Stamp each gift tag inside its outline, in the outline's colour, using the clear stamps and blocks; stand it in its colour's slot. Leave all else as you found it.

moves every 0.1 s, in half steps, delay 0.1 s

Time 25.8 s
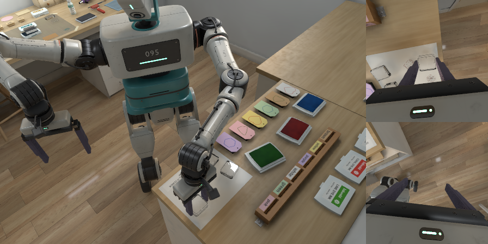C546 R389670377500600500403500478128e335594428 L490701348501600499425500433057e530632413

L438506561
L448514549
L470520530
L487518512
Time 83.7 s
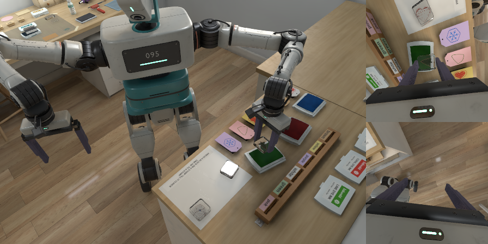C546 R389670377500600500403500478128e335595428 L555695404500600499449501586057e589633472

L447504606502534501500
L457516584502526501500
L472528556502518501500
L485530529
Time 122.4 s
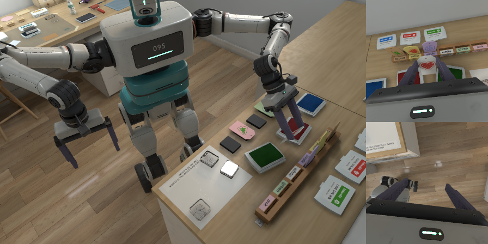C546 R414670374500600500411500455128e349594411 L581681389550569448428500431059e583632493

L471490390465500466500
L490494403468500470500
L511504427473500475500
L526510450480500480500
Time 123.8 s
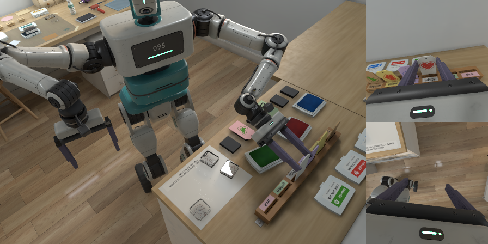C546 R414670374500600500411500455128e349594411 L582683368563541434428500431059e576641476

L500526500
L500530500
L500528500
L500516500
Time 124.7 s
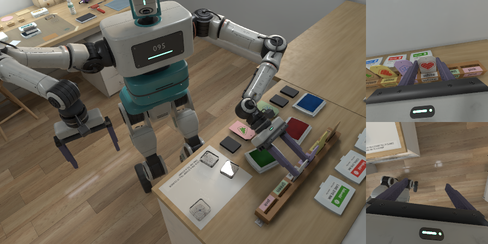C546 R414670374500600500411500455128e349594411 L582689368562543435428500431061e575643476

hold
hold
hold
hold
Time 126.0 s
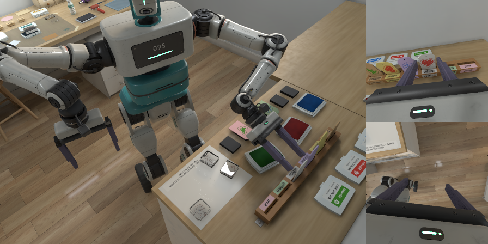C546 R414670374500600500411500455128e349594411 L576686374561546436428500431065e578640480

L497510584530498528500
L507520598542500538503
L510526608548500545500
L510526610549500547504
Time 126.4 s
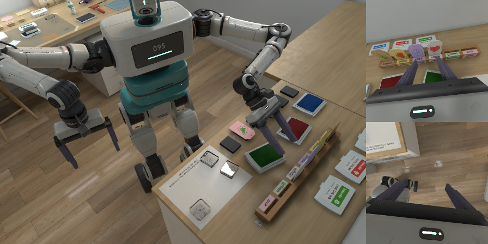C546 R414670374500600500411500455128e349595411 L576689397545576454428501431065e583635493

L509526612549500547500e513472553
L510522614551500548500
L510520614551500548500
L508518613550498550500
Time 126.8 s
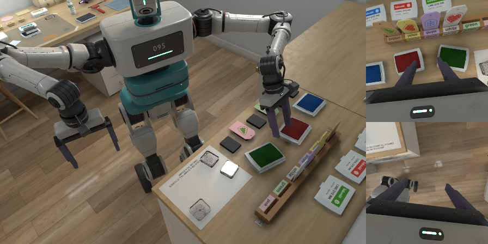C546 R414670374500600500411500455128e349595411 L578694421514598487427501431069e585631503

L508516613549498547500
L508514609548500545503
L503516592542500538500
L502518573532500529500
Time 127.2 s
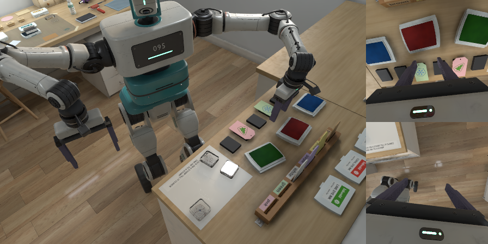C546 R414670374500600500411500455128e349595411 L580697442484597517428500431070e585633505

L498516546519500518500
L498514523508500507500
L499508508
hold
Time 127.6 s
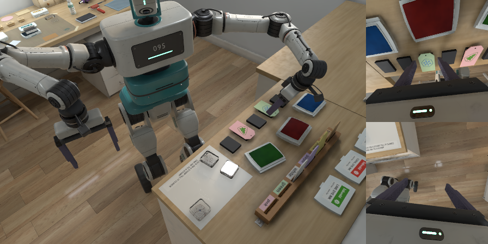C546 R414670374500600500411500455128e349594411 L579700450473592528428500431072e585634506

L500500500
hold
L500500500
L497506501
L494514504500500500497
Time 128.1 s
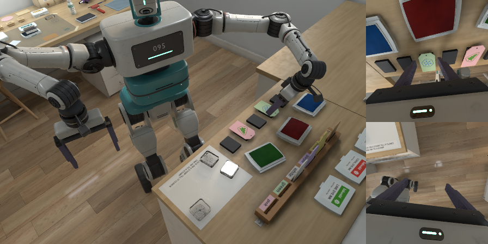C546 R414670374500600500411500455128e349594411 L579700450474592528428500431072e585634506

L493524508
L493526508
L494522506
L496516505
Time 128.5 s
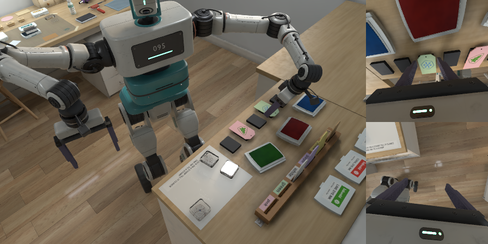C546 R414670374500600500411500455128e349594411 L577705452474592528428500431069e585636507

hold
hold
L500500500500500500486
hold
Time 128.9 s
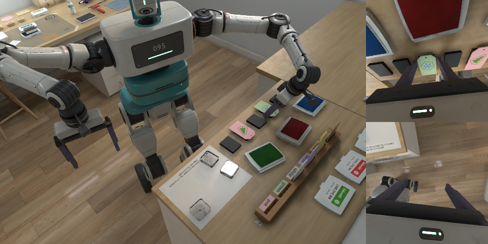C546 R414670374500600500411500455128e349594411 L577706452474592528428500431059e585636508

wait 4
L500492500
L501480498
L500466483495500496500e501480496
L496458463489500490500e501476492
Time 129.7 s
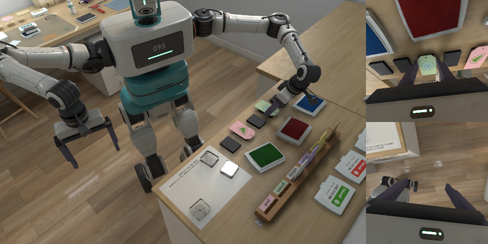C546 R414670374500600500411500455128e349595411 L577702451475593527428500431059e585634507

L492458433480500480500
L491462406472500473500
L487464387467500469500
L484466378463500466500
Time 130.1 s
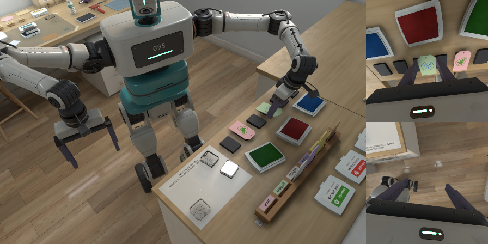C546 R414670374500600500411500455128e349594411 L575694432493599509428501431059e585631502

L483468375460500462500
L481470374458500462500
L479470374458500462500e487490448
L477470375458502462500e481490440
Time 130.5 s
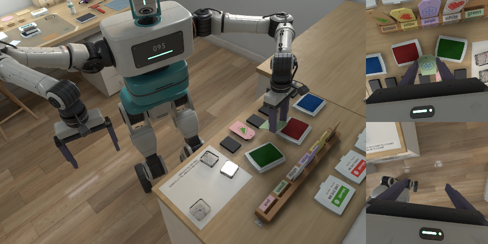C546 R414670374500600500411500455128e349594411 L571687405521596479428501430059e582629490

L474472376457502461500
L472476375457500459500
L472480377457500459500
L473484380457500459500
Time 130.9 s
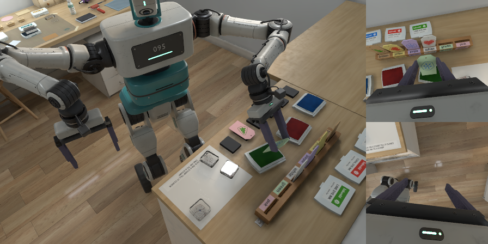C546 R414670374500600500411500455128e349595411 L565681378547574452428501431059e575630473

L488490392458500462500e452526432
L503496408463500466500e458524447
L518504432473502473500
L525512454481502481500
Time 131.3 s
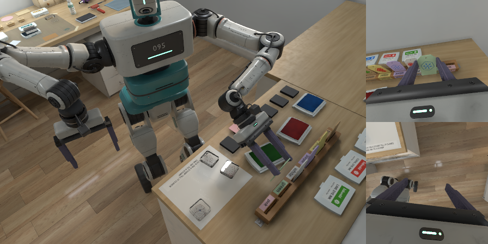C546 R414670374500600500411500455128e349594411 L564680359561549437428500430059e566635461

L523514476489500490500
L514512490494500494500
L505506498
L502504501
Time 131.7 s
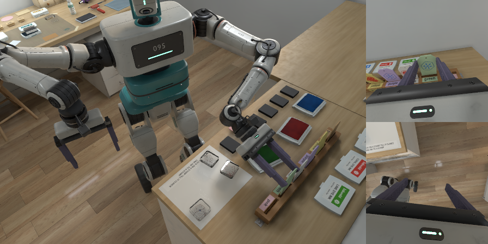C546 R414670374500600500411500455128e349594411 L567682354564539433428500431059e565638460

hold
hold
L502506501
L502512501
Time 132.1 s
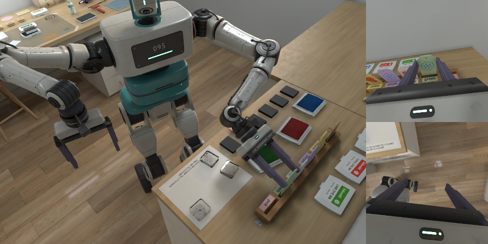C546 R414670374500600500411500455128e349594411 L568683354564539434428500431059e565639460

L500518500
L500524500
L500526500
L500524500
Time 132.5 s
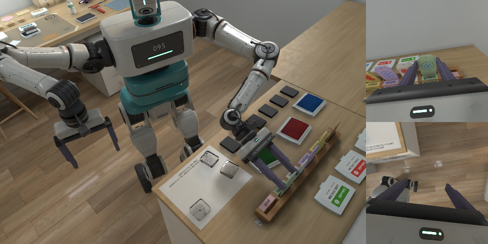C546 R414670374500600500411500455128e349594411 L568687354564539434428500431060e564641460

L500518500
L500512500
Le499494497
hold
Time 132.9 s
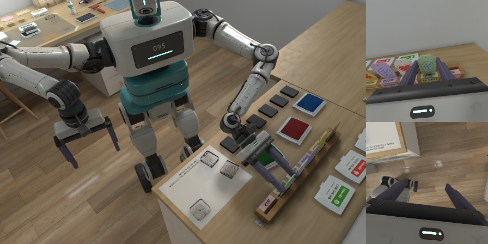C546 R414670374500600500411500455128e349594411 L568690354564538433428500431059e564642460

hold
hold
L500500500500500500510
L500500500500500500506
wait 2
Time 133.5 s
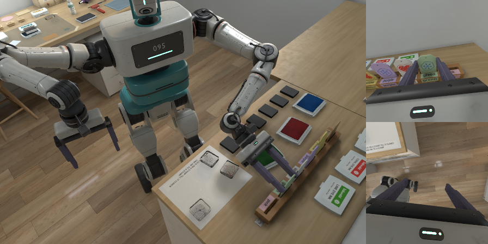C546 R414670374500600500411500455128e349594411 L568690354564539433428500431070e564642460

hold
hold
hold
hold
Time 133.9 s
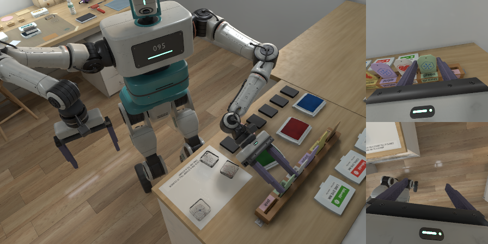C546 R414670374500600500411500455128e349594411 L568690354564539433428500431065e564642460

L499500502
L495496507
L486492514
L473484527501500503500
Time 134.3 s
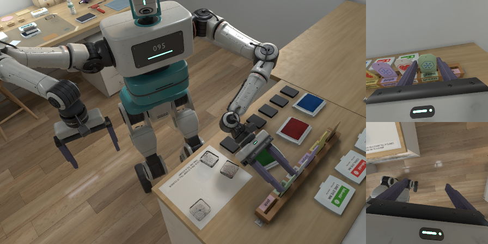C546 R414670374500600500411500455128e349594411 L566689356564539433428500431065e564642460

L467482539503500503500
L467486550509500510500
L472496560521498518500e520478520
L479510569533498531500e528468529
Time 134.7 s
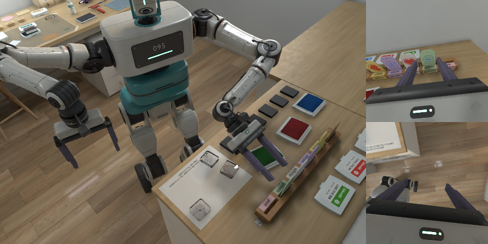C546 R414670374500600500411500455128e349594411 L559687368559552439428500431065e568639464

L486520576543500541503e531470537
L486526580548500545500e528476535
L485526584551500548504e524480534
L484522586551498548500
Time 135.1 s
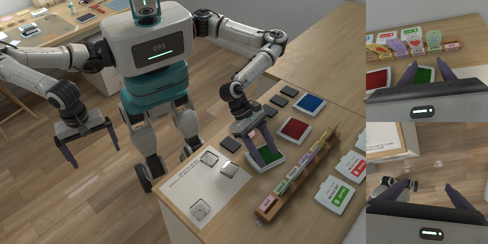C546 R414670374500600500411500455128e349595411 L556691383539583460428501431069e574633472

L483520588550498550500
L482520587550500550500
L483516588551500548500
L482514587551500548500
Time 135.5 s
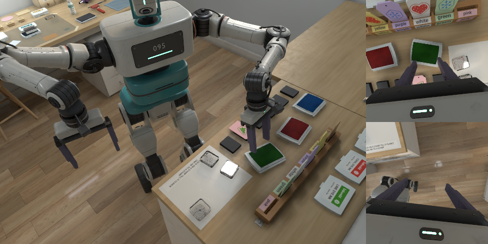C546 R414670374500600500411500455128e349594411 L553695402506600494428500431069e576634476

L482512585549500547503
L483514572541500540500
L485516559532500530500
L489516536519500518500
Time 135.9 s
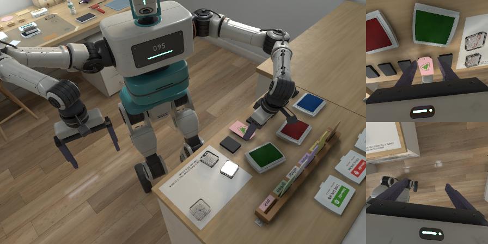C546 R414670374500600500411500455128e349594411 L549698418476594524428499431072e576638476

L493514519510500508500
hold
L499502502
hold
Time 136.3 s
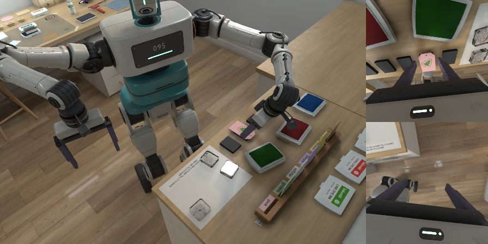C546 R414670374500600500411500455128e349594411 L548700421473592528428500431072e576640476

hold
L497508501
L496516505500498500497e502500501
L494524506
L493524508
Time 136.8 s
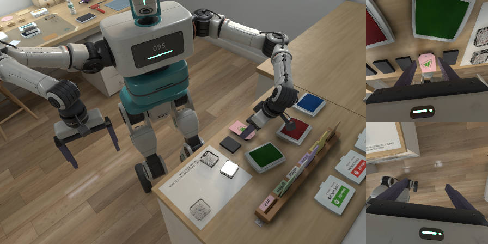C546 R414670374500600500411500455128e349594411 L547703422473592528428500430072e576640477

L494522506
L496516505
hold
hold
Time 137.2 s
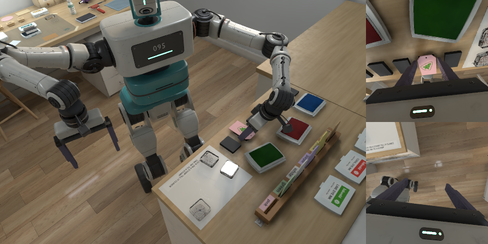C546 R414670374500600500411500455128e349594411 L546706423473592528428500430069e577642478

L500500500500500500486
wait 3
L498500499500500500496
hold
hold
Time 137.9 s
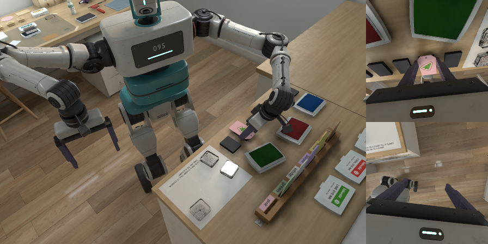C546 R414670374500600500411500455128e349594411 L546706423473592528428500430059e577642478

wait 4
L500492500
L501480496499500497500
L504466484494500494500
L505456463488500487500
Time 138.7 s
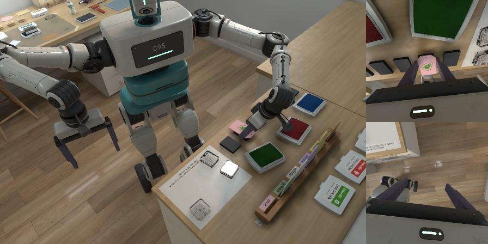C546 R414670374500600500411500455128e349594411 L546702421475593526428500430059e577640478

L507454432476500477500
L508456405467500467500
L506460388459500460500e480460461
L506462377454500456500
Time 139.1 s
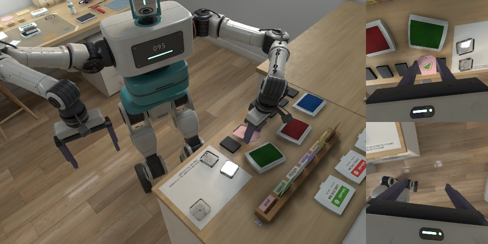C546 R414670374500600500411500455128e349595411 L548692399501600500428501430059e573633471

L505462374450500455500
L504462376450500455500
L501466379451502453500
L496470380449502452500
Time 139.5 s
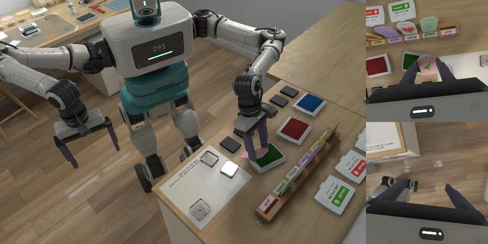C546 R414670374500600500411500455128e349595411 L549684372534588466428501430059e566628461

L495474383449500452500e452500451
L497478389450500455500e447506451
L504486400455502459500e450516456
L514496414460502462500
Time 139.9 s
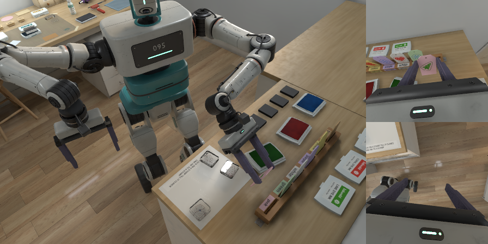C546 R414670374500600500411500455128e349595411 L549680349558556441428500430059e555629450

L524502434470502472500
L526510456480502480500
L523514476490500488500
L514514490496500494500
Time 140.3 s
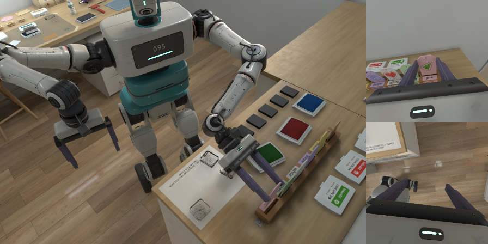C546 R414670374500600500411500455128e349595411 L553681341564539434428501430059e549635447

L506508496498500499500
hold
hold
hold
L499506502
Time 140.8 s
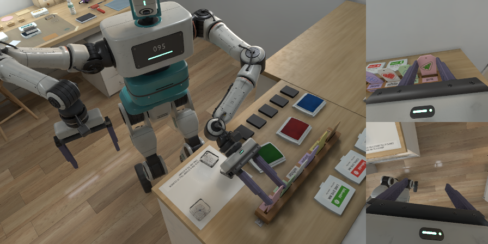C546 R414670374500600500411500455128e349595411 L554682340564539434428500431059e549636447

L499512502
L500518500
L500522500
L500526500e494508498
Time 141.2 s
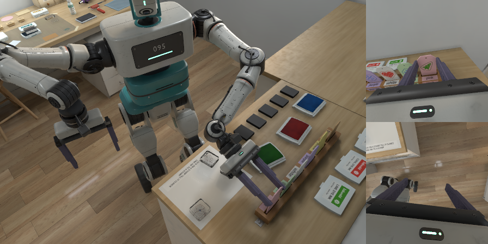C546 R414670374500600500411500455128e349595411 L553685341564539434428500430060e549638447

L502526501500500500505
L500518500
L500510500
L500504500
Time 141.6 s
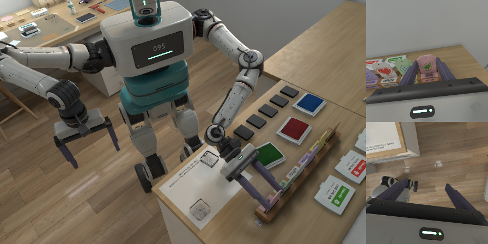C546 R414670374500600500411500455128e349595411 L554690341564539434428500430059e548640446

hold
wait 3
L500500500500500500510
L500500500500500500506
hold
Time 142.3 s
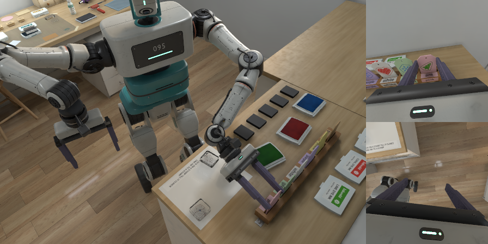C546 R414670374500600500411500455128e349595411 L554690341564539434428500431069e548640446

hold
hold
hold
hold
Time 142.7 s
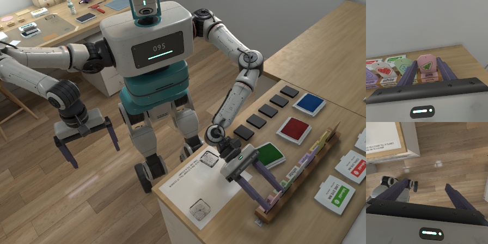C546 R414670374500600500411500455128e349595411 L554690341564539434428500430065e548640446

hold
L494496506
L486492514
L476484525
L466478535500500500507
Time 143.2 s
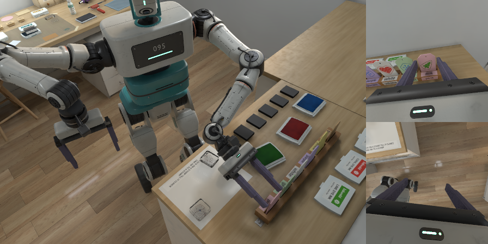C546 R414670374500600500411500455128e349595411 L550687345564539434428500431065e549639447

L459474543e509480503
L455472548500500500520
L455474548
L459474545500498500513
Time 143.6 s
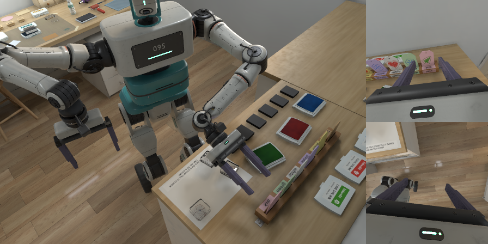C546 R414670374500600500411500455128e349595411 L540681355563539433428500431091e551635448

L469480533
L479488522
L490494509
L497498503
